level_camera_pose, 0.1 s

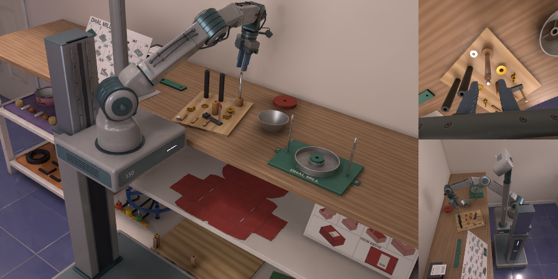R 161 737 1736, -15 99 -8, 43 0 -90, 32. Base. Camera 929, 2 53 85, 100 -4 0
R540684684485599492543500410032 B500500500

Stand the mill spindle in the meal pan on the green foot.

R540690684485599492543500410032
